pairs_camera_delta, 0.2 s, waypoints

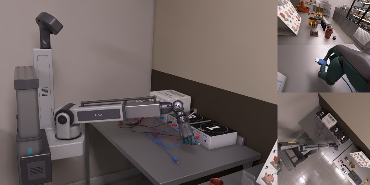R 308 291 1486, 38 89 26, -7 31 -95, 0, tips 18 34 104, 20 60 104, 7 32 70, -8 28 64, -17 31 57. Base. Camera 683, 3 -97 -24

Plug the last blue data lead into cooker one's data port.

position x=+7 y=-3 z=+18 rotation rx=+0.8 ry=-8.7 rz=-2.3 thumb thumb_x=+1 thumb_y=+10 thumb_z=-5 index index_x=+1 index_y=-11 index_z=-6 middle middle_x=+0 middle_y=+0 middle_z=+0 ring ring_x=+0 ring_y=+0 ring_z=-1 little little_x=+1 little_y=+0 little_z=+0 | base forward=+0 left=+0 turn_left=+0.0
